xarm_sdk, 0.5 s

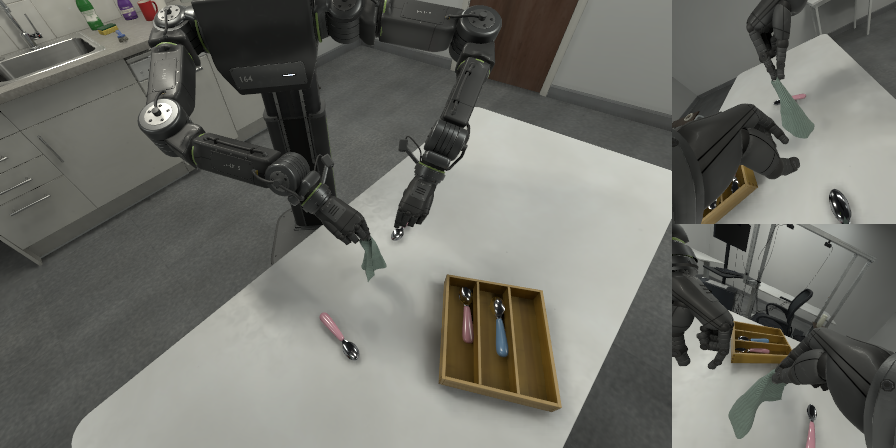R 547 226 196, -5 42 -91, 75 62 24, 0, tips 13 34 106, 14 45 106, 5 38 53, -8 36 47, -18 35 42. L 470 312 148, -11 -22 -97, -91 42 1, 12, tips 13 -22 104, 13 -57 105, 6 -36 62, -8 -34 56, -17 -33 50. Camera 951 217 714, -64 -8 -76, 0 100 -10
right.set_servo_cartesian([547.4, 225.9, 196.1, 165.2, -20.0, 134.6])
right.set_gripper_position(0)
right.move_thumb(12.5, 34.3, 105.9)
right.move_index(13.6, 45.1, 106.0)
right.move_middle(5.2, 37.8, 53.1)
right.move_ring(-8.2, 35.6, 47.0)
right.move_little(-18.3, 35.3, 42.5)
left.set_servo_cartesian([469.8, 311.8, 147.9, 179.5, -14.2, -114.8])
left.set_gripper_position(130)
left.move_thumb(12.7, -21.8, 104.3)
left.move_index(12.5, -57.0, 105.0)
left.move_middle(5.5, -36.4, 62.4)
left.move_ring(-8.3, -34.2, 55.7)
left.move_little(-17.5, -33.0, 49.9)

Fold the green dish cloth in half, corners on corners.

right.set_servo_cartesian([543.0, 217.7, 161.8, 154.5, -21.2, 140.3])
right.move_thumb(14.8, 60.2, 95.1)
right.move_index(18.5, 21.2, 95.2)
right.move_middle(5.2, 37.8, 53.0)
right.move_ring(-8.3, 35.0, 47.7)
right.move_little(-18.0, 35.3, 42.4)
left.set_servo_cartesian([469.8, 311.8, 147.9, 179.5, -14.3, -114.9])
left.set_gripper_position(131)
left.move_thumb(12.6, -21.3, 104.5)
left.move_index(12.4, -56.9, 105.0)
left.move_middle(4.7, -37.1, 62.5)
left.move_little(-18.1, -33.1, 49.3)
